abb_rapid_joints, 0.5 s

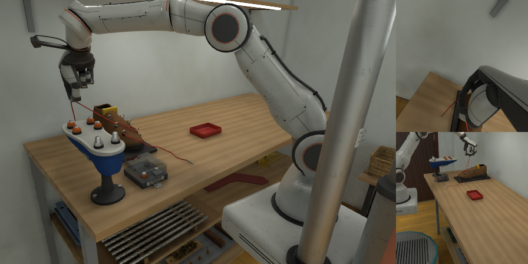R joints -38 36 59 -46 67 31, 713 417 179, 0 0 -100, 100 -4 0, 0, tips 25 56 155, 27 74 157, 9 63 92, -14 60 82, -31 58 74. Torso joints 390. Base. Camera -253 597 445, 75 -55 -37, -58 -82 4
MoveAbsJ [-37.8,36.2,59.4,-46.1,67.4,31.3], vmax, fine, tool0;
g_MoveTo 0.0;
Set_thumb [24.6,56.0,154.9];
Set_index [27.0,73.7,157.3];
Set_middle [9.1,63.1,91.6];
Set_ring [-14.0,60.3,81.6];
Set_little [-30.5,58.3,74.3];
Set_torso [389.6];
Set_base [0.0,0.0,0.0];

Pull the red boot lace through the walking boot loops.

MoveAbsJ [-38.0,37.6,57.2,-47.2,69.0,31.8], vmax, fine, tool0;
Set_thumb [25.5,60.2,152.5];
Set_index [27.9,68.3,154.1];
Set_middle [9.1,63.1,91.8];
Set_ring [-14.5,59.8,81.3];
Set_little [-29.8,58.0,75.1];
Set_base [0.0,0.2,0.0];
